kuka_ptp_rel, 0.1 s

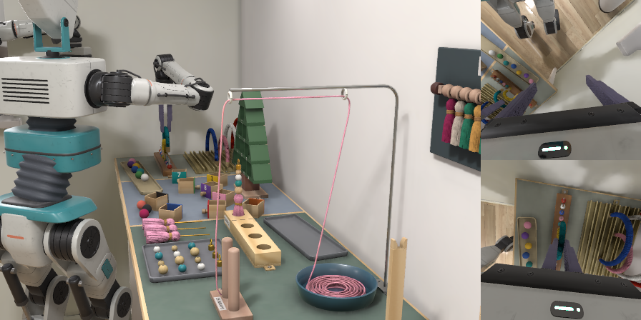R joints 79 30 -65 88 -104 101 19, 538 -137 144, 12 8 -99, 57 -82 1, 15. L joints 127 40 -101 100 -61 98 -121, 420 180 289, 0 0 -100, 0 100 0, 128. Torso joints 333. Base. Camera -1427 -1182 548, 91 34 -23, 35 -94 0

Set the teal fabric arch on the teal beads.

R: PTP_REL {A1 0.02, A2 -0.11, A3 -0.01, A4 0.03, A5 -0.01, A6 0.04, A7 0.13}
R: GRIP(8.5)
